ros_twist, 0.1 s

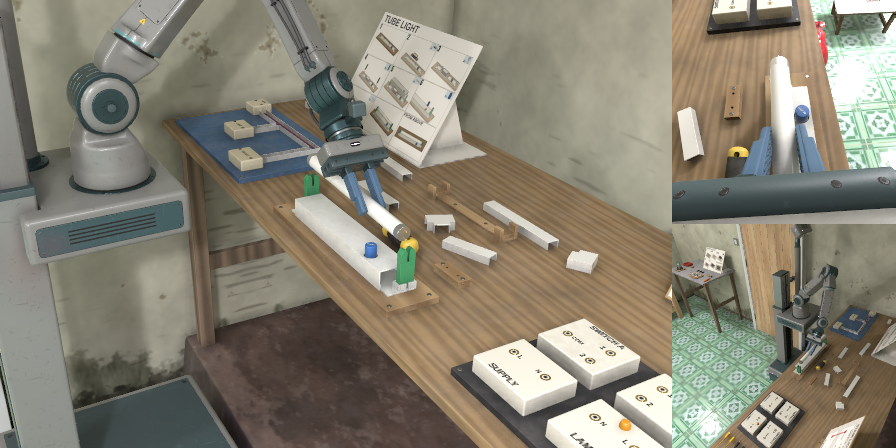R 394 -418 963, -2 -70 -71, -100 3 0, 25. Base. Camera -259 -1450 1528, 44 78 -44, 87 -49 1

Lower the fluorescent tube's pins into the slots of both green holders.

twist: {linear: {x: -0.005, y: 0.003, z: -0.022}, angular: {x: 0.00, y: 0.00, z: 0.00}}
gripper: {position: 0.015}
cmd_vel: {linear: {x: 0.000, y: 0.000}, angular: {z: 0.00}}
